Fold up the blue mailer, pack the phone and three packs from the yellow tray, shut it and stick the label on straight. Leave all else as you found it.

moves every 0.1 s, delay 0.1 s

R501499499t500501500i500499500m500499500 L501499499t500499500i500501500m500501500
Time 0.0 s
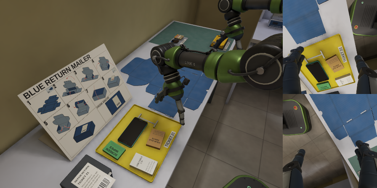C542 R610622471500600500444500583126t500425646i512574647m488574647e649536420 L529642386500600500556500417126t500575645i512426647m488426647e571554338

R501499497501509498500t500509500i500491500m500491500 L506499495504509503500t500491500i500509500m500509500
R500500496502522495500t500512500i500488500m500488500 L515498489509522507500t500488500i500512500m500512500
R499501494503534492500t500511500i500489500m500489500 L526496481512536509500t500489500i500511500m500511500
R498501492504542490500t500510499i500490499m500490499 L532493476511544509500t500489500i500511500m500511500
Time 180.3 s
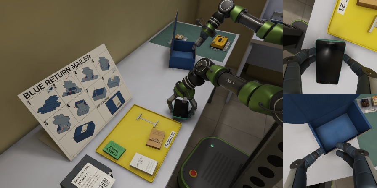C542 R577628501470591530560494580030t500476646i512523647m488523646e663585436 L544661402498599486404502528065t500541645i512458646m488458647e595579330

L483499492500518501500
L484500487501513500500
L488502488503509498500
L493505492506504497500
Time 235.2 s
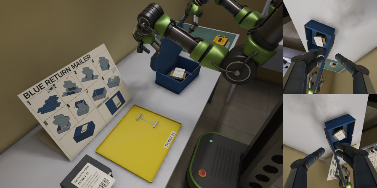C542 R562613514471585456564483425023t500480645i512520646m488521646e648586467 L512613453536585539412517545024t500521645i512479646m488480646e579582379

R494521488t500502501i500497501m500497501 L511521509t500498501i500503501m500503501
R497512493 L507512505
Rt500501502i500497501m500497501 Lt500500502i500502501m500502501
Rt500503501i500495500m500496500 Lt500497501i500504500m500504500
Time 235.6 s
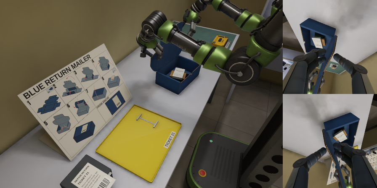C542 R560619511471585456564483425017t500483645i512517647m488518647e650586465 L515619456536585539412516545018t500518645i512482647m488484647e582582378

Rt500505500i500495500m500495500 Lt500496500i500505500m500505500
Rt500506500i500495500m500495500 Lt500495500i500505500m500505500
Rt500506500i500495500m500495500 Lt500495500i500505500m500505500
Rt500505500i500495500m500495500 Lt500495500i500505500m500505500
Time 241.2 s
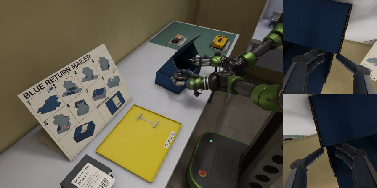C542 R576642485414523546450486415025t500477646i512519647m488519646e680581477 L544642445437523575426514434026t500524645i512481646m488480646e608583342

R532487487 L519487470
R545481492 L516482457
R548476502499501502500t500496500i500504500m500504500 L508477454502499499500t500505500i500494500m500494500
R538463506491507510500t500488500i500513500m500512500 L508468472509493490500
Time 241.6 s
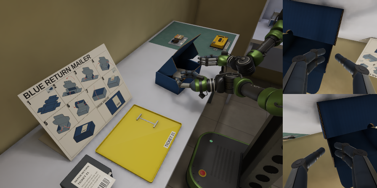C542 R586638482414523546450486415024t500479646i512520647m488520647e682579485 L548638436437523575426514434025t500522645i512480646m488480646e608581334

R523450504481513520500t500480500i500520500m500520500 L516460496517487480500
R508437500472517526500t500475500i500526500m500526500 L525454518526486473500
R497430499467517527500t500473500i500528500m500528500 L529454528533487471500
R484428501465510520500m500521499 L529455531537490471500
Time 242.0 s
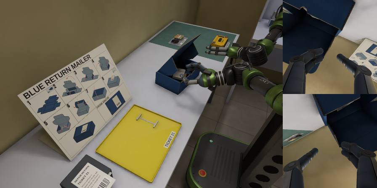C542 R593622483417517553445459427068t500456646i512542647m488542647e686573496 L553626434433522571440540431035t500527645i512475646m488474646e606578326

R472430503466500512500t500489499m500512499 L528456531538492471500
R466446506472489502500 L524461528534494473500
R463463506480481495500 L520467526529495474500
R463479507486475489500t500499500 L517472524524495474500
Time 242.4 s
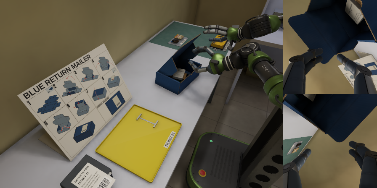C542 R585603484416527546450431448099t500442645i512557647m488558647e699570489 L561612444432514572464579451035t500527645i512474646m488474646e601579327

R462492508490470485500 L514474526519493471500
R461501509491467482500 L512475528515491468500
R460509510492465479500 L509475531509486464500
R459516511492462477500 L506476534504482461500
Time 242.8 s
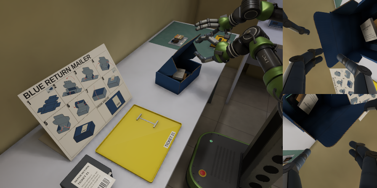C542 R573601485412546515455432443100t500441645i512557647m488558647e701572460 L565604452431520569496595468035t500527645i512474646m488474646e602581332

R458523510491460474500 L504480530500484467500
R458529509489459472500 L503488520499490478500
R457533507488459471500
R458536505486460470500
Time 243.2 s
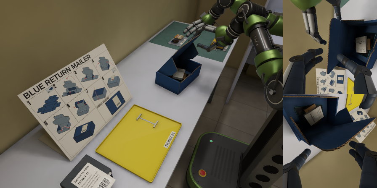C542 R560610488430567476463437432100t500441645i512557647m488558647e672584454 L567599461431542558532591472036t500527645i512474646m488474646e604585350

R458538502485461471500
R458541499484462472500
R460540497483465475500
R464538495483469479500
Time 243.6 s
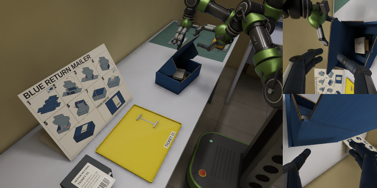C542 R547623488472576442473436428100t500441645i512557647m488558647e639585469 L567599461431544558534590472036t500527645i512474646m488474646e604585351

R468535493483473483500
R475529492485479488500 L501499499
R485518493490487493500
hold
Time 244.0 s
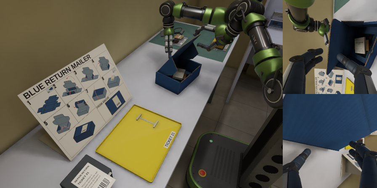C542 R537633485505566425481427434100t500441645i512557647m488558647e612575480 L566599461431544558534590472036t500527645i512474646m488474646e604585351

R500503498499498499500
hold
hold
hold
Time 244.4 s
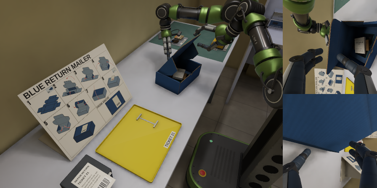C542 R537635485508564424482426436100t500441645i512557647m488558647e607572482 L567599461431544558533590472036t500527645i512474646m488474646e604585351

R503503497501500500500 L494499505
R505506494 L489499509t500497500i500504500m500504500
R508509492 L486505512t500496500m500505500
R509510492501499500500 L487514511i500504500
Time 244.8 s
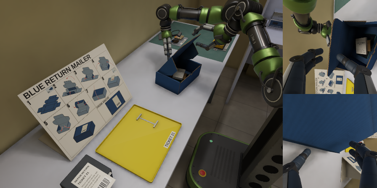C542 R537636484509565424482426435100t500441645i512557647m488558647e608573482 L565599462431544558534590472033t500526645i512476646m488476646e604585353

L488522511m500502500
L489524510t500492497i500507498m500506498
L492518507t500496500i500504500m500505500
L496510503t500497501i500504501
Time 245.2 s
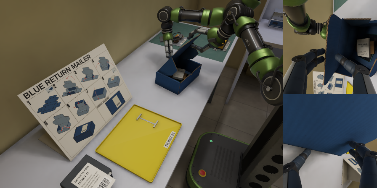C542 R539638482509565425482427434100t500441645i512557647m488558647e610574480 L560605466431544558533590472022t500520644i512481646m488481646e604586355

Li500502501m500503501
Lt500497501i500504501m500504501
Lt500496500i500505500m500504500
L501500499t500495500i500505500m500505500
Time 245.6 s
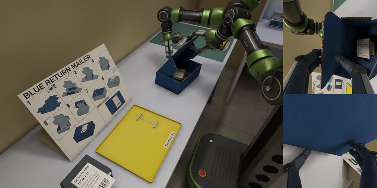C542 R539638482509565425482427434100t500441645i512557647m488558647e610574480 L560607467431544558534590472016t500518645i512484647m488485647e604586356

R501500499 Lt500495500i500506500m500506500
Lt500495500i500505500
Lt500495500i500506500m500506500
Lt500495500i500506499m500500499
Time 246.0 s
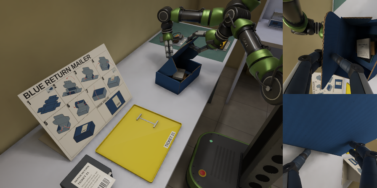C542 R539638482509565425482427434100t500441645i512557647m488558647e610574480 L560607467431544558534590472005t500512645i512490647m488490647e604586356

Lt500498500i500501499
Lt500491496i500508496m500509496
Rt500501500 Lt500483490i500515492m500517493
Lt500477486i500521490m500522490
R501499499 Lm500520491
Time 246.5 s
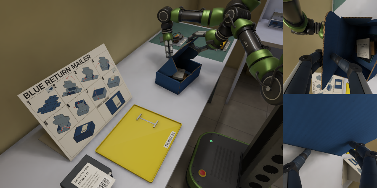C542 R539638482509565425482427434100t500441645i512557647m488558647e610574480 L560607467431544558534590472000t500509645i512492646m488492646e604586356

L502500498500500501500t500479488m500519491
R502499498501497499500 L507505494502500503500
R502500497503494499500 L513512489504500505500
R502500496505492499500 L518518484505500506500
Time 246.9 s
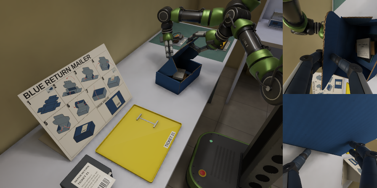C542 R539638482510565425482427434099t500441645i512557647m488558647e610574480 L560607466431543558533590472000t500508644i512493646m488493646e604586355

R502500496505491499500 L519521483507500508500
R502500497t500499500 L514517487513500515500
R501500498502496499500 L508513492520500523500
L504511496524500529500
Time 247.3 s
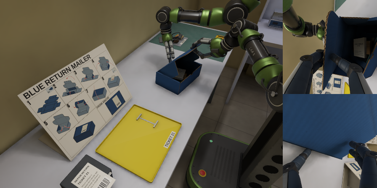C542 R540639481517568429487430430099t500441645i512557647m488558647e608574479 L565613462427533560525594479000t500508644i512493646m488493646e603584346

L503511497526501530500
L503513499525502529500
L502515500523502526500
L502516503519502522500t500481489i500520489m500521489
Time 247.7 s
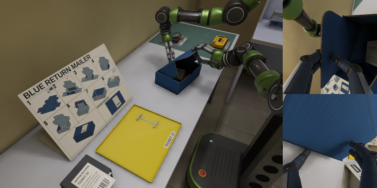C542 R540639481518569430488431429100t500440645i512557647m488558647e608573479 L565615461423493563494600504000t500507644i512492647m488492647e601583341

Rt500501500 L500517504516501518500
L498518506512501513500
Rt500503501 L496519506508501509500
R502500499 L495519506t500485492i500522488m500522488
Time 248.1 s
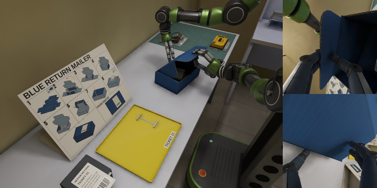C542 R540639481518569430489431428102t500439645i512557647m488558647e608573479 L566620461428465560473594523000t500505642i512491647m488491647e601585347

Rt500504501 L493519507t500487494i500524487m500524487
Rt500505501 L492518507t500489496
Rt500506501 L492516507498499498500t500491496i500519491m500519491
Rt500507501 L496515504493499492500t500496498i500506498m500506498
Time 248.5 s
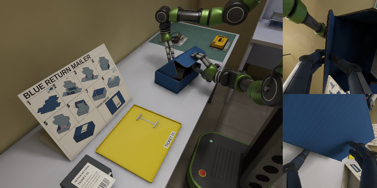C542 R539638482518570431489431428103t500438645i512557647m488558647e607573479 L565625462431459560469591527000t500504642i512491647m488491647e602585353

L501516499487499486500t500497497i500499500m500499500
L504515496484499481500t500498497i500498500m500498500
Rt500507502 L505514495482500479500t500496497i500501500m500501500
L504512496480500477500t500498498i500503499m500503499
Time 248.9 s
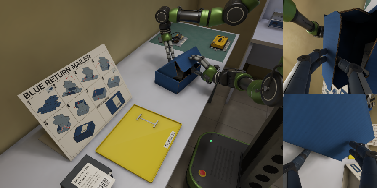C542 R540639482518570431489431428101t500439645i512557647m488558647e608573479 L564631463427473562479596517005t500507643i512485648m488485648e602585351

L503510497477500474500t500504499i500499498m500498498
L502507498475499471500t500515502i500496497m500495497
Rt500508501 L501505500474500469500t500518502i500499496m500498496
L501504501473500468500t500518502m500502496
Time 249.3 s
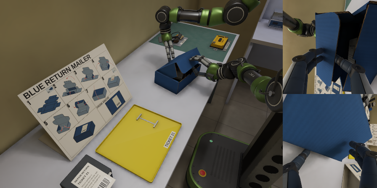C542 R539638482518570431489431428101t500439645i512557647m488558647e608573479 L565634461423505564503600496023t500514643i512474648m488474649e602584345

Rt500508501 L502503501474501469500t500513501i500506498m500505497
Rt500508501 L503502501481501477500t500495499i500505499m500504499
L503500501489501486500t500480495i500511498m500509498
L502500501t500471490i500515496m500515496
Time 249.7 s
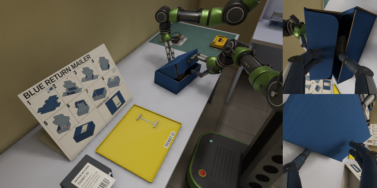C542 R539639482518570431489431428100t500441645i512557647m488558647e608573479 L566636461431544558533590472038t500530645i512475645m488476645e604585348

Lt500476490i500515496m500515495
Lt500511505i500494504m500494503
Rt500504501 Lt500519508i500487506m500488505
Li500484507m500487505
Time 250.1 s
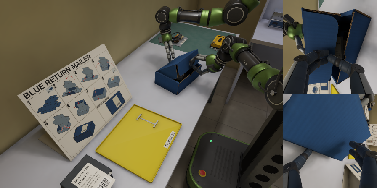C542 R540639482518569430489431428097t500443646i512557647m488558647e608573479 L566636461434549556538587468000t500505638i512489641m488489642e604585350

Rt500503501 Li500488504m500492502
Li500491503m500498501
Rt500502500
Li500496501m500501500
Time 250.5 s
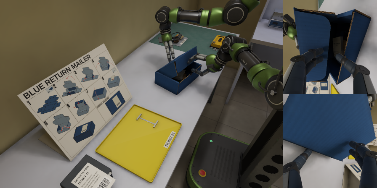C542 R540639482518569430489431429097t500443646i512557647m488558647e608573479 L566636461434550556538587468032t500524645i512474648m488476647e604585350

Rt500501500 Li500499500
Rt500501500 L501500500499500499500
R503500497503496499500 L502502499495500495500i500501500
R504502495507490499500t500501500 L504505497491500489500i500502499
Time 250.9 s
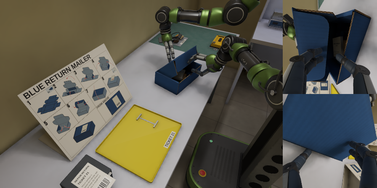C542 R540639482518569430489431429098t500443646i512557647m488558647e608573479 L566636461434550556538587468033t500524645i512472648m488477647e604585350

R505503493512486499500 L506510496488500486500i500504499
R506505491515484499500t500500499 L507515495488500485500i500504499
R507506491518484499500t500499500 L508519495489500487500i500503500
R507507490520485500500 L508521494491500490500
